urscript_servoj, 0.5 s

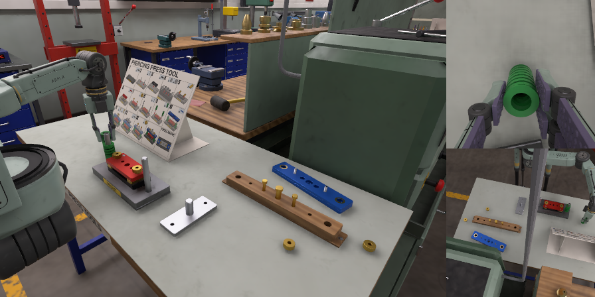R joints -96 101 83 81 -100 -98 119, 565 469 60, 0 0 -100, 96 -27 0, 30. Torso joints 611. Base. Camera 198 -429 485, 65 60 -47, 68 -73 2
servoj([-1.6710, 1.7547, 1.4537, 1.4209, -1.7371, -1.7106, 2.0697])
rq_move(191)
set_torso([0.611])
set_base([0.000, 0.000, 0.0000])

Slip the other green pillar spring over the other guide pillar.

servoj([-1.6704, 1.8248, 1.3833, 1.5499, -1.8253, -1.7558, 1.9152])
rq_move(255)
